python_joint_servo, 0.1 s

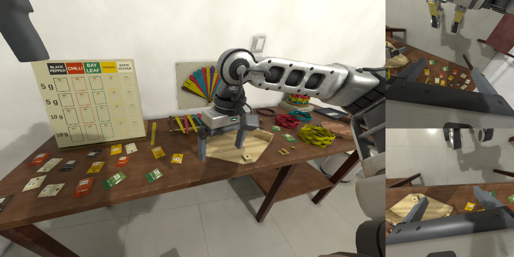R joints 113 60 -92 124 -70 98 -115, 338 -220 182, 0 0 -100, 0 100 0, 110. L joints 159 26 -104 92 -28 106 -112, 266 86 425, 0 0 -100, 0 100 0, 110. Torso joints 326. Base. Camera 122 -36 421, 77 -35 -53, -41 -91 0
right.servo_j([1.968, 1.053, -1.604, 2.172, -1.230, 1.715, -2.001])
right.gripper.move(0.110)
left.servo_j([2.773, 0.448, -1.813, 1.601, -0.484, 1.852, -1.960])
left.gripper.move(0.110)
torso.move(0.326)
base.move(0.000, 0.000, 0.000)

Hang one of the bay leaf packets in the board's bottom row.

left.servo_j([2.771, 0.444, -1.813, 1.598, -0.484, 1.851, -1.959])
base.move(0.000, 0.000, -0.091)
